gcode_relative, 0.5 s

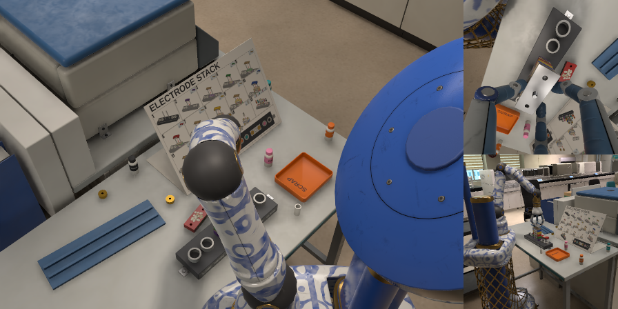R 128 -307 1009, 0 2 -100, 65 -76 -2, 42, tips 0 -34 146, 23 14 145, -23 14 145. Base. Camera 173 466 2111, -5 -64 -77, -100 8 0

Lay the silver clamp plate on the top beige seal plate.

G91 G1 X-0.5 Y-2.0 Z-9.1 A3.4 B-0.7 C0.0 S26.4
